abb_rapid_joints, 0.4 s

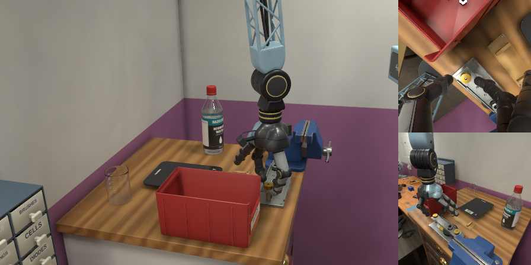R joints 15 52 -5 133 -32 -6 78, 454 -141 79, 0 0 -100, 45 -89 0, 47, tips 0 -38 176, 30 125 157, 0 32 177, -30 125 157. Torso joints 805. Camera 588 925 643, 5 -93 -36, -100 -3 -5
MoveAbsJ [15.0,52.1,-4.7,133.5,-32.5,-6.4,77.8], vmax, fine, tool0;
g_MoveTo 46.6;
Set_thumb [0.0,-38.0,176.0];
Set_index [30.3,124.6,157.0];
Set_middle [0.0,31.9,177.2];
Set_ring [-30.3,124.5,157.1];
Set_torso [805.4];

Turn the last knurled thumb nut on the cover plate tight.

MoveAbsJ [20.0,43.0,0.4,136.4,-33.0,0.8,76.6], vmax, fine, tool0;
g_MoveTo 51.7;
Set_thumb [0.0,-37.6,176.0];
Set_index [30.3,124.9,156.7];
Set_middle [0.0,36.8,178.4];
Set_ring [-30.3,124.5,157.2];
